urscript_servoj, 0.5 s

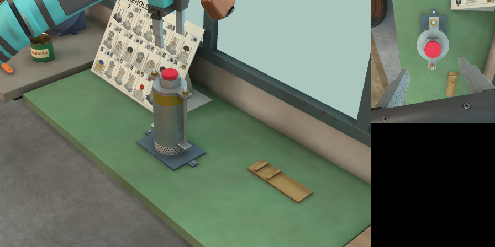R joints 13 24 47 0 109 58, 830 -176 1157, 0 0 -100, 95 32 0, 80. Camera 85 -1229 1779, 50 66 -57, 80 -60 0
servoj([0.2247, 0.4158, 0.8258, -0.0010, 1.8998, 1.0198])
rq_move(69)

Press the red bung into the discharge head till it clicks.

halt
